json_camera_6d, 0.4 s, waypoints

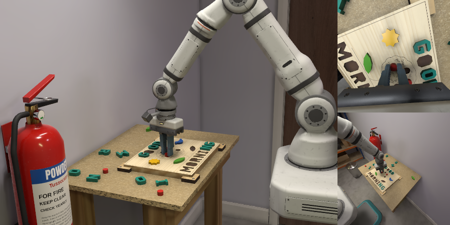R -5 133 1451, 3 96 28, -78 -16 61, 16. Base. Camera 579, -3 -96 -29
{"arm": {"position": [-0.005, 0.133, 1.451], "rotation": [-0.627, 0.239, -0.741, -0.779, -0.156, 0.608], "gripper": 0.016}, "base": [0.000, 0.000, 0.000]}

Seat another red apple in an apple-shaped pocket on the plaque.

{"arm": {"position": [-0.005, 0.136, 1.452], "rotation": [-0.626, 0.239, -0.742, -0.779, -0.156, 0.608], "gripper": 0.000}, "base": [0.000, 0.000, 0.000]}
